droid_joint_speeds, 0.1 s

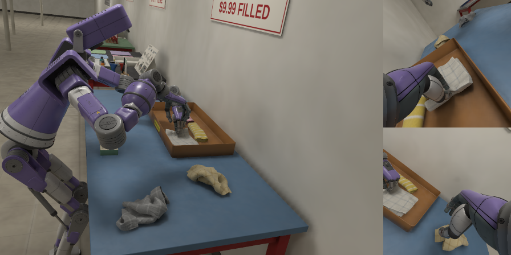R joints 72 63 -25 131 53 -86 44, 494 -246 232, 17 1 -99, 98 7 17, 41, tips 15 19 124, 21 75 125, 4 75 125, -12 75 122. L joints 89 22 -57 60 90 -69 -58, 603 51 38, 1 -6 -100, -14 99 -6, 0, tips 14 -41 124, 16 -56 124, 6 -45 63, -10 -43 56. Torso joints 402. Base. Camera 100 -1418 694, 34 86 -37, 94 -32 12

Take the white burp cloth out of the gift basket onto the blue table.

[0.00, 0.00, 0.00, 0.00, 0.00, 0.00, 0.00, 0.57, 0.000, 0.000, 0.000, 0.000, 0.000, 0.000, 0.000, 0.000, 0.000, 0.000, 0.000, 0.000, 0.09, -0.04, 0.00, 0.11, -0.04, -0.05, 0.19, 1.00, 0.000, 0.000, 0.000, 0.000, 0.000, 0.000, 0.000, 0.000, 0.000, 0.000, 0.000, 0.000, 0.000, 0.000, 0.000, 0.00]
